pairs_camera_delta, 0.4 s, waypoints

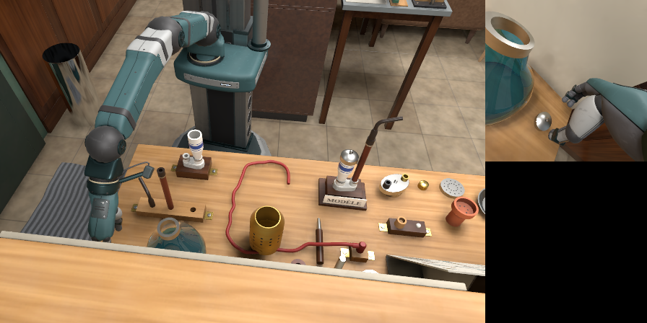R -298 184 815, -10 64 77, -11 76 -64, 61, tips 15 9 124, 24 85 126, 6 85 125. Base. Camera 832, 1 -64 -77

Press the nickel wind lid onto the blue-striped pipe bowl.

position x=+0 y=+22 z=+26 rotation rx=-0.2 ry=-0.1 rz=+0.0 grip=-1 thumb thumb_x=+0 thumb_y=-1 thumb_z=+0 index index_x=+0 index_y=+0 index_z=+0 middle middle_x=+0 middle_y=+0 middle_z=+0 | base forward=+0 left=+0 turn_left=+0.0
